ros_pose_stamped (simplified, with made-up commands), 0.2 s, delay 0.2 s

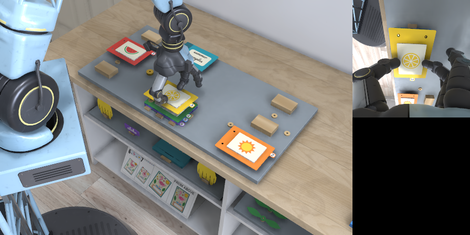R 463 172 78, -2 -1 -100, 85 53 -2, 52, tips 0 -39 163, 30 95 176, 0 37 166, -30 95 176. Camera 183 -741 973, 21 66 -72, 95 -31 0
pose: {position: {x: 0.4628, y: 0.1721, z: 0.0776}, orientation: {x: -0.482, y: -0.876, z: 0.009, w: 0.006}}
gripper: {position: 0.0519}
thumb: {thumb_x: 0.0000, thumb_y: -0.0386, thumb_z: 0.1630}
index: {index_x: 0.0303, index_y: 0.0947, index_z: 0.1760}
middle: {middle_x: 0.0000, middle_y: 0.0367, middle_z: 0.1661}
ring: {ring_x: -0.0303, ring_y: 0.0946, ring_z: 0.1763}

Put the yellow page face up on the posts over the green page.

pose: {position: {x: 0.4629, y: 0.1724, z: 0.0701}, orientation: {x: -0.482, y: -0.876, z: 0.008, w: 0.004}}
gripper: {position: 0.0368}
thumb: {thumb_x: 0.0000, thumb_y: -0.0301, thumb_z: 0.1594}
index: {index_x: 0.0303, index_y: 0.0948, index_z: 0.1759}
middle: {middle_x: 0.0000, middle_y: 0.0251, middle_z: 0.1626}
ring: {ring_x: -0.0303, ring_y: 0.0940, ring_z: 0.1767}
